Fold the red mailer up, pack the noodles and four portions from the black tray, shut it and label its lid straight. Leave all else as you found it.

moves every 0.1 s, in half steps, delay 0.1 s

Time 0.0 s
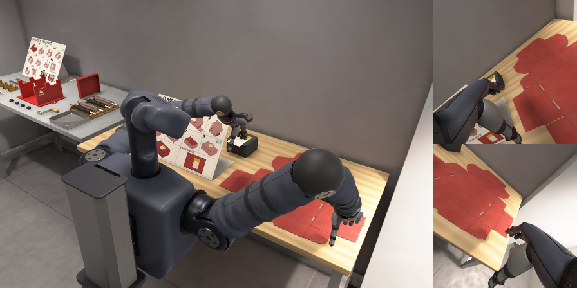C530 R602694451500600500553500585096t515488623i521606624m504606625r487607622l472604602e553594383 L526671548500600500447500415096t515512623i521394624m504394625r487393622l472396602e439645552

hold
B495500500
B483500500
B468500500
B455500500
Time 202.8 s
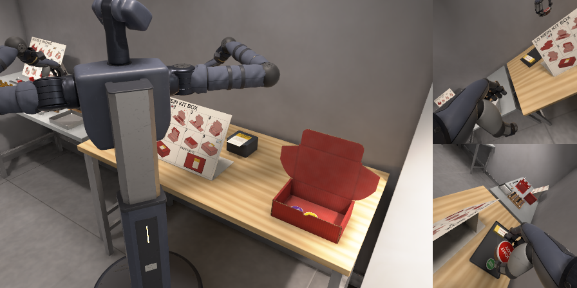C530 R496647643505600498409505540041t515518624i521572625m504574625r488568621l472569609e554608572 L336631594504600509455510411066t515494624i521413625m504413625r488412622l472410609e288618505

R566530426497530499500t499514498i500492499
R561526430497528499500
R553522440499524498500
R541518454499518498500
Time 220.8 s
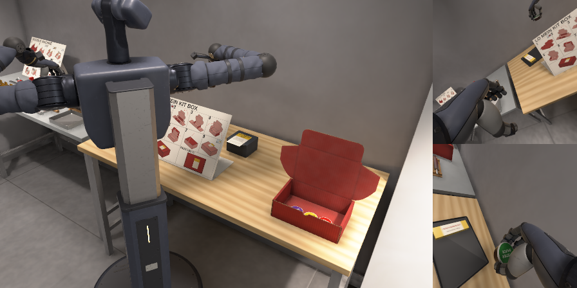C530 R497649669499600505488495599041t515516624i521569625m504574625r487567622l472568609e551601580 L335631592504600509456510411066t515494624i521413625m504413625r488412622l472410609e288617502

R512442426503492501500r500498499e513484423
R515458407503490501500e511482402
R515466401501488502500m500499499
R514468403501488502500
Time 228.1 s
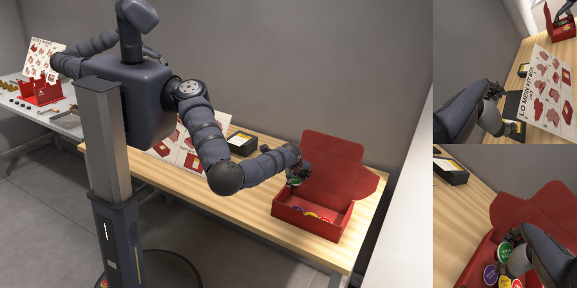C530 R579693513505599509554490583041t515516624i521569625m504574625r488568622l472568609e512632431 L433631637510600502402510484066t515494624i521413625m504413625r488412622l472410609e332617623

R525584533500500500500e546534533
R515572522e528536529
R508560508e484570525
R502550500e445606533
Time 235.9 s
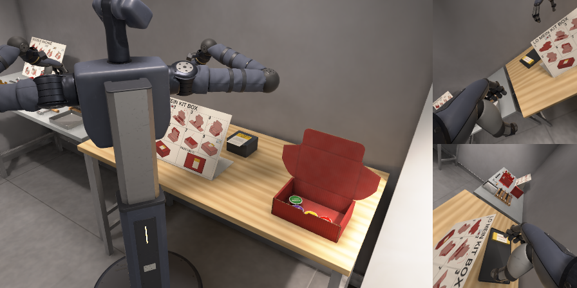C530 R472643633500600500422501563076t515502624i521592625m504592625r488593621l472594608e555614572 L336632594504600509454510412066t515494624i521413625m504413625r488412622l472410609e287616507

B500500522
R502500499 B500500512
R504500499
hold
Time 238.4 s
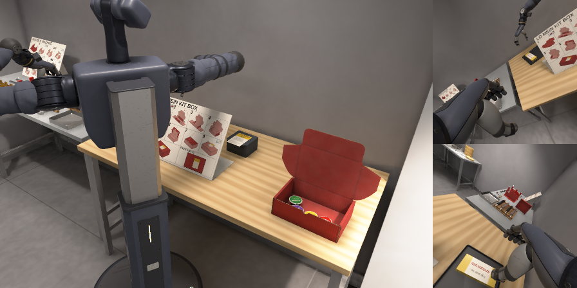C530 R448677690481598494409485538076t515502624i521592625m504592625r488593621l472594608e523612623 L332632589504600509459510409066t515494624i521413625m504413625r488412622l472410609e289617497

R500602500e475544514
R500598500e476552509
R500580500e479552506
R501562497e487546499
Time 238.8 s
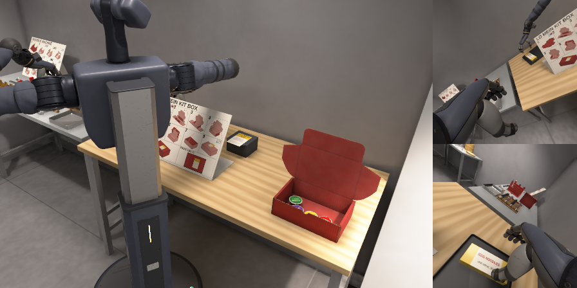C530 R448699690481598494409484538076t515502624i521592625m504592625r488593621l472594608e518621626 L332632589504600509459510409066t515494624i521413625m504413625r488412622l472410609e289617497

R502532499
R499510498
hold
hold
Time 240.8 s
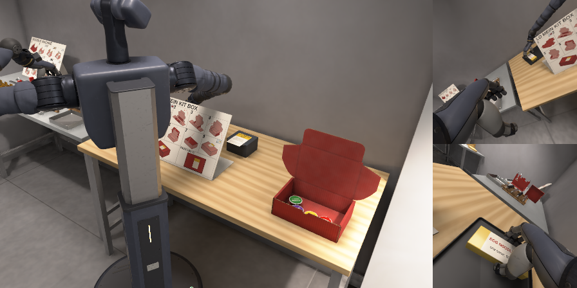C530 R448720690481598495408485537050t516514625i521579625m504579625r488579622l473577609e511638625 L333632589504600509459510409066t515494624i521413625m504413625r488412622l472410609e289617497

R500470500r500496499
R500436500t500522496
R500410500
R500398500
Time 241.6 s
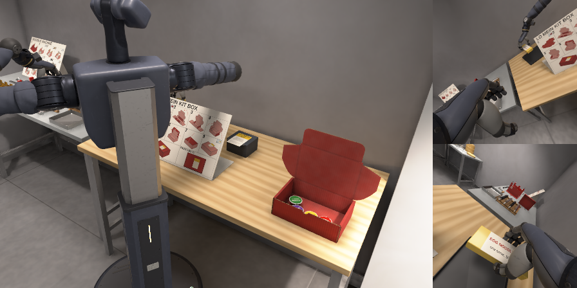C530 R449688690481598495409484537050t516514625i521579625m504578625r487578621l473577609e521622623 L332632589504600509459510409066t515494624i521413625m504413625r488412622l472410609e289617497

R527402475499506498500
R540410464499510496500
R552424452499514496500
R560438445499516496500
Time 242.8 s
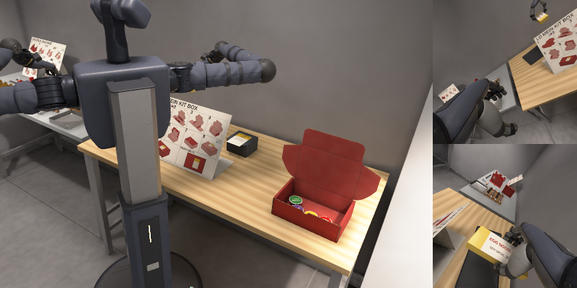C530 R486648657491600500426494566050t516514625i521578625m504578625r487578621l473577609e551606578 L333632589504600509459510409066t515494624i521413625m504413625r488412622l472410609e289617497

R569456435500518494500
R568456438500518494500
R568458438497518493500e498506417
R567460440497518493500e493506426
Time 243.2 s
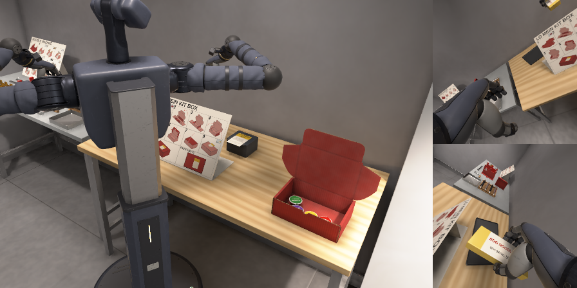C530 R501638643496600501436497576050t516514625i521578625m504578625r487578621l473577609e554606557 L333632589504600509459510409066t515494624i521413625m504413625r488412622l472410609e289617497

R556464451498514494500e492508441
R542472463499510496500e493512460
R523486481
hold
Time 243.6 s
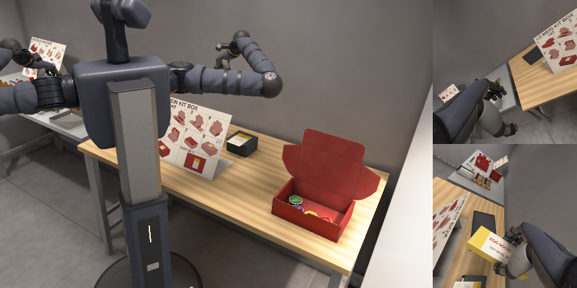C530 R512632632500600501444499583050t516514625i521578625m504578625r487578621l473577609e552608543 L333632589504600509459510409066t515494624i521413625m504413625r488412622l472410609e289617497

Rt498523496l499500500
hold
R500498500
B500500495
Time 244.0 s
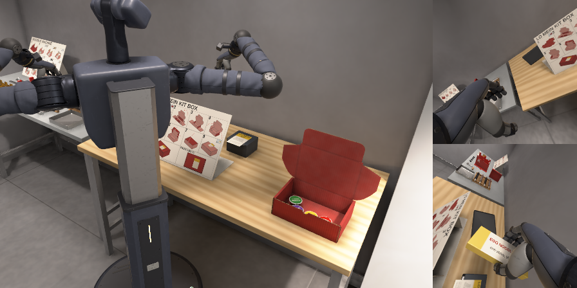C530 R512632633500600500443500582050t515514625i521578625m504578625r487578621l472577609e552608543 L333632589504600509459510409066t515494624i521413625m504413625r488412622l472410609e289617497

B500500486
B500500475
R502500499 L503500501 B500500465
B500500456
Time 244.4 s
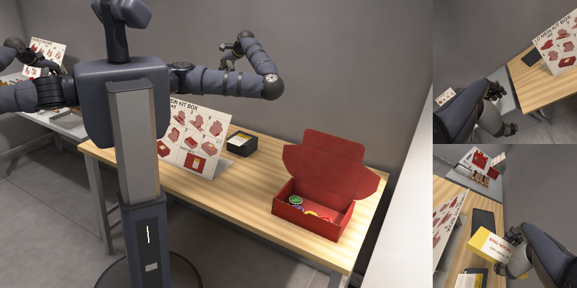C530 R518632628500600500448500585050t515514625i521578625m504578625r487578621l472577609e553608538 L336632594504600509454510412066t515494624i521413625m504413625r488412622l472410609e288617502

B500500448
R502500499 L500500500 B500500441
R502498499500502500500 L501500502 B500500434
R502498499 B500500429
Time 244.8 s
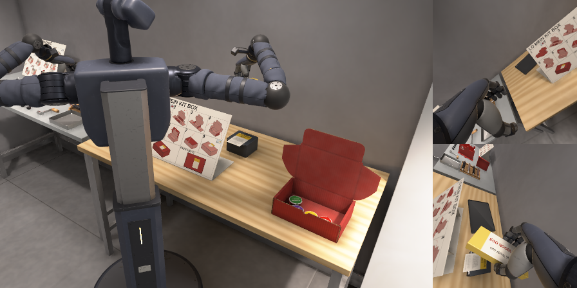C530 R535632612500600500462500593050t515514625i521578625m504578625r487578621l472577609e554608519 L350632608506600508441510420066t515494624i521413625m504413625r488412622l472410609e287617524

B500500425
B500500422
B500500419
Rt500523496i500488499m500493499r501497500l501499500 B500500419
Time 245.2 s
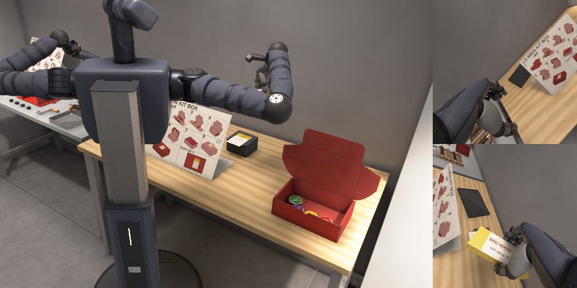C530 R554632585500600500485500599050t515514625i521578625m504578625r487578621l472577609e551608491 L372632623507600506424510436066t515494624i521413625m504413625r488412622l472410609e292617556

B500500420
B500500422
B500500425
B500500430
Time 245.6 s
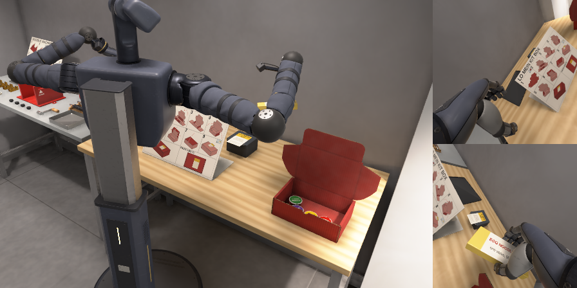C530 R566632553500600500509500600050t515514625i521578626m504578626r488579622l473577609e541608462 L399632634508600504411510456066t515494624i521413625m504413625r488412622l472410609e305617587

B500500436
B500500443
B500500451
B500500460
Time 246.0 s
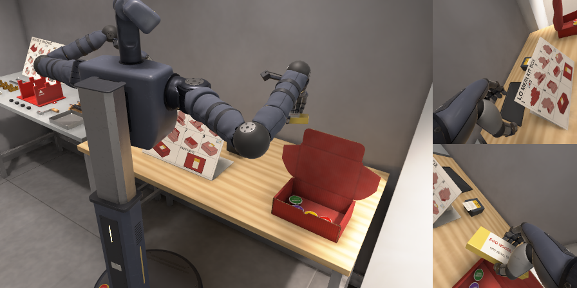C530 R570632527500600500528500596050t515514625i521578626m504578626r488579622l473577609e527608441 L421632637509600503404509473066t515494624i521413625m504413625r488412622l472410609e320617610

Rt501523496i500488498l499499500 L497500501 B500500469
R499500502 B500500479
B500500489
R499498504500498500500 L496500499
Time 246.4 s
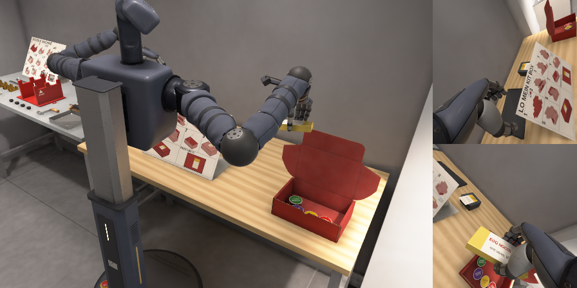C530 R570632515500600500536500593050t515513625i521578626m504578626r488579622l472577609e519608431 L431632637509600502402510481066t515494624i521413625m504413625r488412622l472410609e330617620

hold
hold
hold
R517526492502504500500
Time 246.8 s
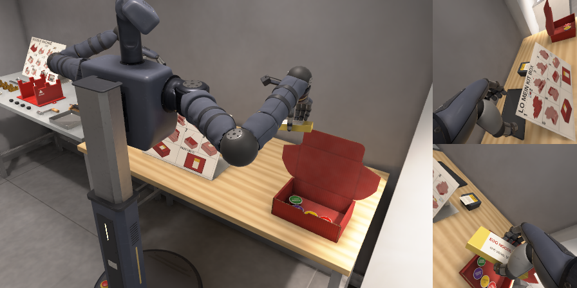C530 R570632515500600500535500594050t515513625i521578626m504578626r488579622l472577609e519608431 L431632637509600502402510482066t515494624i521413625m504413625r488412622l472410609e330617621

R534556482506506501500
R544576474508508502500
R548584473508510500500
R551588472508510500500
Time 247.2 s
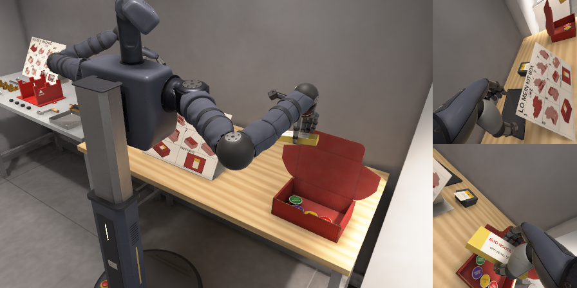C530 R577644511499600504539497592050t515513625i521578626m504578626r488579622l472577609e517610430 L430632637509600502402510482066t515494624i521413625m504413625r488412622l472410609e330617620

R552588472508510500500e500532502
R552588472508510500500e505536505
R552588474508510500500e512534509
R551588472508510500500e510534509
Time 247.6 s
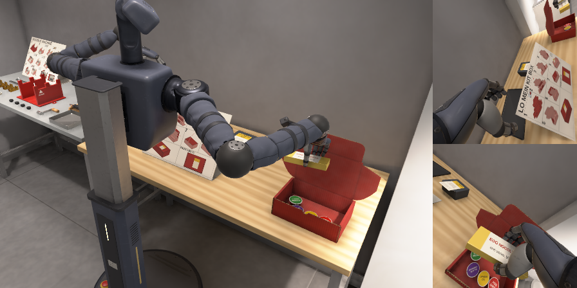C530 R588664505498599511546491588050t515513625i521578626m504578626r488579622l472577609e517617431 L430632637509600502402510482066t515494624i521413625m504413625r488412622l472410609e330617620

R551588470508510500500e514538512
R551588472508510500500e518544517 L500500500
R551588478508510502500e523546522
R547590493506508501500
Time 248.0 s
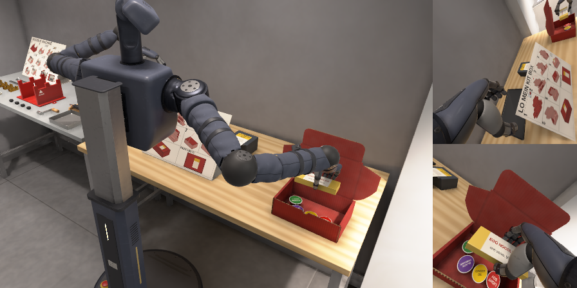C530 R599683500498598517553486584050t515513625i521578626m504578626r488579622l472577609e520625434 L430632637509600502402510482066t515494624i521413625m504413625r488412622l472410609e330617620

R542590513504506499500
R536590530
R530590536t502523496r500497500l501499500
R518586527
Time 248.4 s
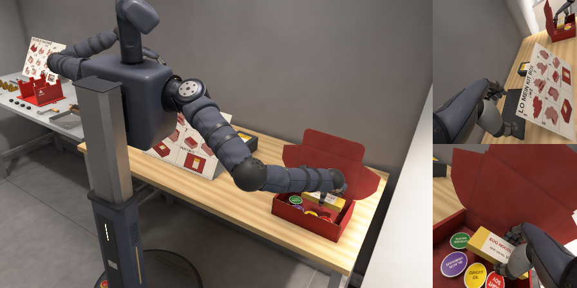C530 R608704503498598520556484582050t515513625i521578626m504578626r488579622l472577609e528635441 L431632637509600502402510482066t515494624i521413625m504413625r488412622l472410609e330617620

R507580512
R501558502e496550526
R500534502e489546520
R497516503e491526510
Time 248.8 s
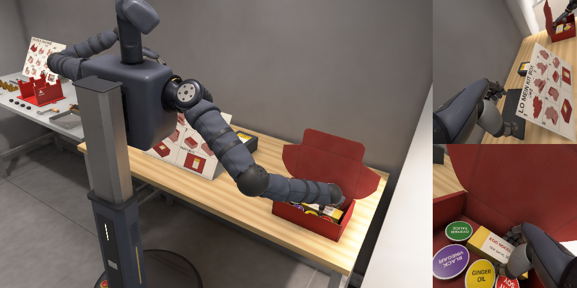C530 R610719506499598520556484581050t516513625i521578626m504578626r488578622l473576609e531646449 L431632637509600502402510482066t515494624i521413625m504413625r488412622l472410609e330617620

Re497508503
hold
Rt499523495r500497499
Rt499517498i500491499m500495499r500498500
Rt500506500i500497500m500498500r500499500
Rt500499500i500501500m500501500r500501500l500501500
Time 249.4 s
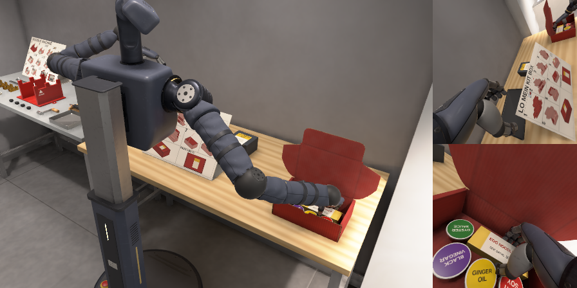C530 R610720506499598520556484581050t516513625i521578626m504578626r488578622l473576609e530649450 L431632637509600502402510482066t515494624i521413625m504413625r488412622l472410609e330617620

Rt500498500i500502500m500502500r500502500l500503500
R500502498t500497500i500503500m500504500r500504500l500504500
Rt500496500i500504500m500505500r500505500l500505500
Rt499496500m500506500l500507500
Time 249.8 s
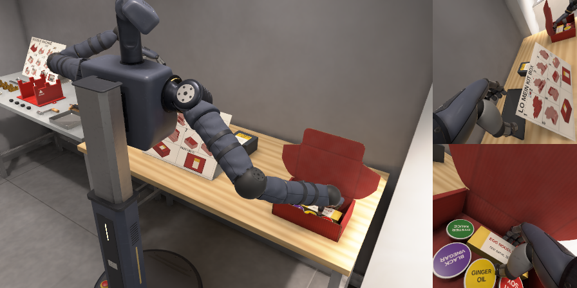C530 R610720506499598520556484582055t517511625i521581626m504580626r488581622l473580609e530649450 L430632637509600502402510482066t515494624i521413625m504413625r488412622l472410609e330617620

Rm500505499
Rt498497500m500505499
hold
Rt498496499m500504499
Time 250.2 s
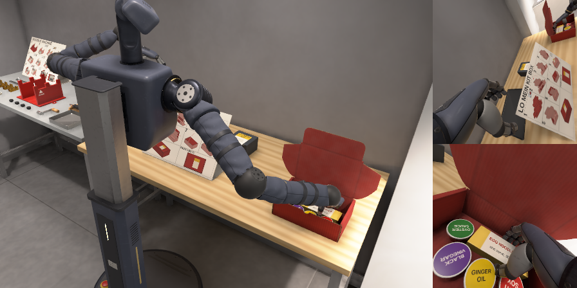C530 R610720506499598520556484581057t516511625i521584626m504583625r488584622l473586609e530649450 L430632637509600502402510482066t515494624i521413625m504413625r488412622l472410609e330617620

R500500500t498496499
R499500498t498496500e494510500
Re493510502
R498496500
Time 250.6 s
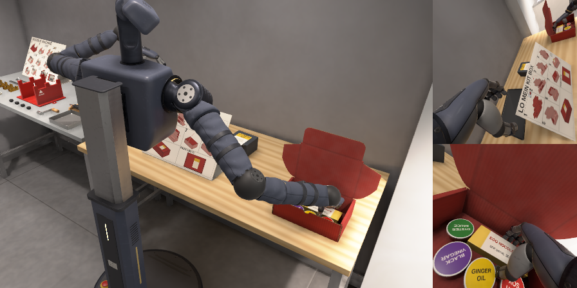C530 R610720505499598520556484581062t515508624i521584626m504586625r488584622l473586609e530650450 L431632637509600502402510482066t515494624i521413625m504413625r488412622l472410609e330617620

R498468500t500503500i500499500e494492490
R498434500498500500500t501513499i500495499m500497500e492474475
R484412492495498497500t502521498i500491499m500495500
R466404487491496494500t501498500i500501500m500498501e473430444
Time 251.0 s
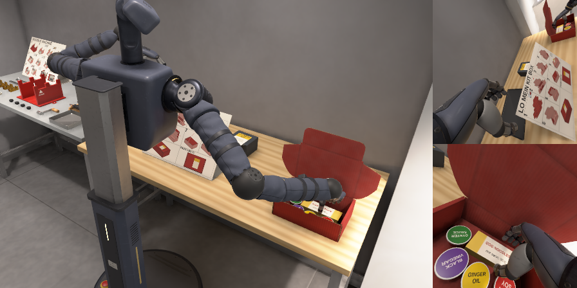C530 R609711505499598519556485582053t515515624i521581625m504585625r488584622l473586609e528647448 L431632637509600502402509482066t515494624i521413625m504413625r488412622l472410609e330617620

R448406487490494491500
R437412494490490491500
R430424517491488494500i500502500
R422438538495488497500
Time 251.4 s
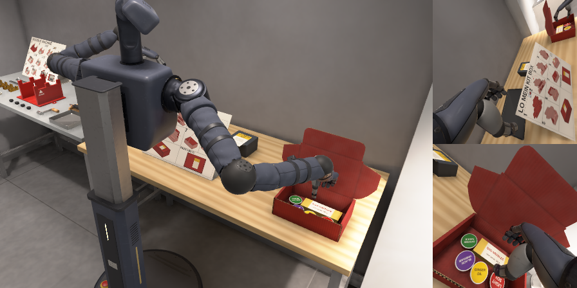C530 R598691503505599512550487586058t515510624i521583625m504584625r488584622l473586609e520634436 L430632637509600502402510482066t515494624i521413625m504413625r488412622l472410609e330617621

R419448550498488500500e472472480
R420452554500486502500e479482486
R420452556500486502500e486484490
R420452556500488502500e493482494
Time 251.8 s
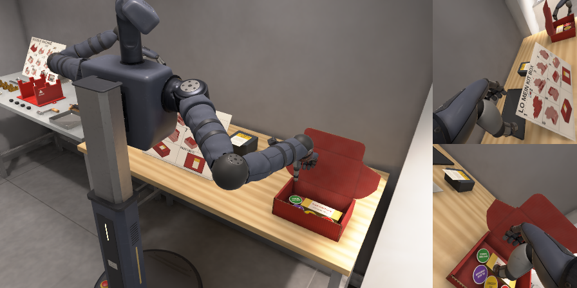C530 R580679514505599510541489590059t515510624i521583625m504584625r488584622l473586609e514627431 L430632637509600502402510482066t515494624i521413625m504413625r488412622l472410609e330617621

R420454556500486502500e497484495
R421454558500486502500e506488500
R424452563500484502500e520488503
R429450567500482502500e538486512
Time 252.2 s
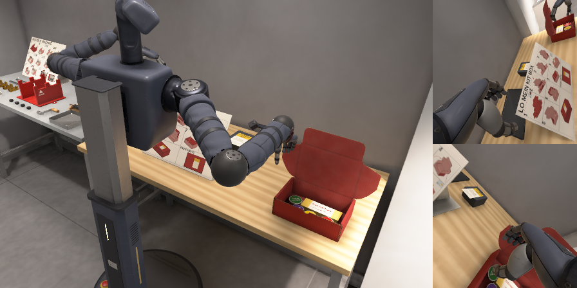C530 R563669526504599510532490594059t515510624i521583625m504584625r488584622l473586609e514623430 L430632637509600502402510482066t515494624i521413625m504413625r488412622l472410609e330617620

R435450570500478500500e554488522
R440450575500476500500e570492532
R446450581500474502500
R452450583500470502500
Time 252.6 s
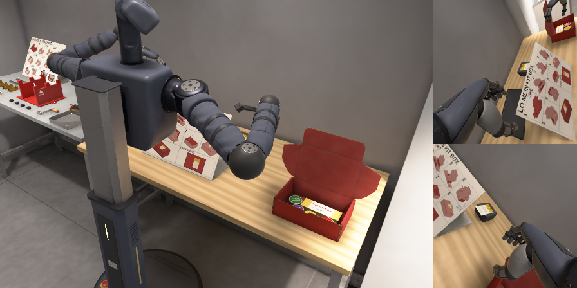C530 R549658542502599510516490598059t515510624i521583625m504584625r488584622l473586609e525621435 L430632637509600502402510482066t515494624i521413625m504413625r488412622l472410609e330617620

R456450586500468500500
R457448586500468500500
R457448588500470502500
R456448586500470502500
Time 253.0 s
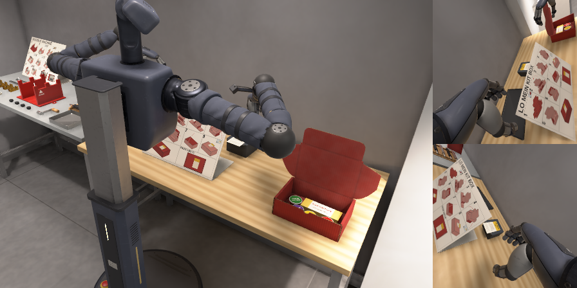C530 R539647560500600509493491599059t515510624i521583625m504584625r488584622l473586609e547614451 L431632637509600502402510482066t515494624i521413625m504413625r488412622l472410609e330617620

R457448586500468500500
R460450583502470500500
R466460568502476500500
R473470551500482500500
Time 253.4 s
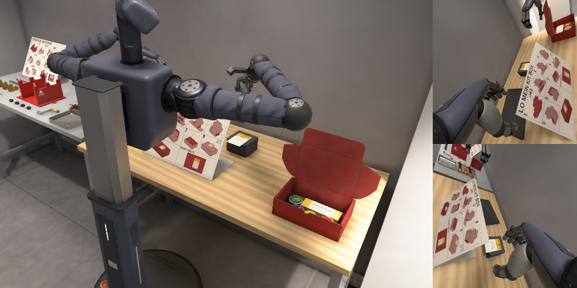C530 R530636579497600508471491595059t515510624i521583625m504584625r488584622l473586609e562605475 L431632637509600502402510482066t515494624i521413625m504413625r488412622l472410609e330617620

R485482527500490500500
R496494507502496500500
hold
hold
